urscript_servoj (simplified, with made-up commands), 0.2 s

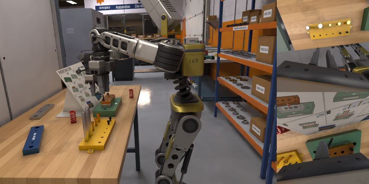R joints 86 4 -88 68 85 -90 64, 493 25 970, 0 0 -100, 0 -100 0, 0. L joints 110 86 -93 117 99 -104 12, 335 385 1083, 0 0 -100, -34 -94 0, 23. Torso joints 450. Base. Camera 128 1194 1283, 8 -96 -25, -100 -8 -4
right: servoj([1.4940, 0.0694, -1.5353, 1.1813, 1.4878, -1.5742, 1.1134])
right: rq_move(255)
left: servoj([1.9181, 1.5001, -1.6185, 2.0460, 1.7321, -1.8218, 0.2166])
left: rq_move(203)
set_torso([0.450])
set_base([0.000, 0.000, 0.0000])

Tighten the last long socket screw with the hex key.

right: servoj([1.5190, 0.0549, -1.5148, 1.1718, 1.5020, -1.6036, 1.1440])
